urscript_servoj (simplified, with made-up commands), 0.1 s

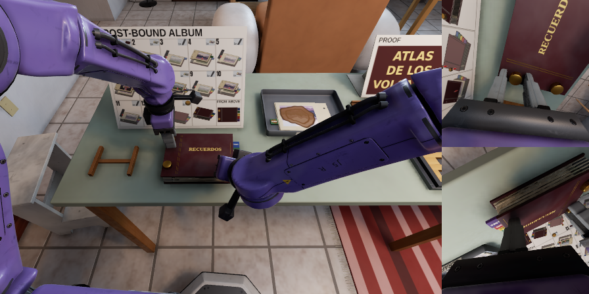R joints 144 7 46 133 46 44 -44, 422 10 63, 59 27 -76, -2 95 32, 0. L joints 148 -5 7 102 14 -53 123, 504 178 61, 0 0 -100, -98 -19 0, 33. Torso joints 658. Base. Head 4 53. Camera 123 5 545, 60 4 -80, 7 -100 0
right: servoj([2.5087, 0.1301, 0.8089, 2.3203, 0.7989, 0.7613, -0.7689])
right: rq_move(255)
left: servoj([2.5835, -0.0858, 0.1299, 1.7822, 0.2500, -0.9264, 2.1541])
left: rq_move(166)
set_torso([0.658])
set_base([0.000, 0.000, 0.0000])
set_head([0.0709, 0.9304])

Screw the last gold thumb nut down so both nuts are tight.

right: servoj([2.5015, 0.1273, 0.8043, 2.3161, 0.7978, 0.7572, -0.7701])
left: servoj([2.5838, -0.0930, 0.1253, 1.7803, 0.2609, -0.9276, 2.1760])
set_head([0.0715, 0.9291])
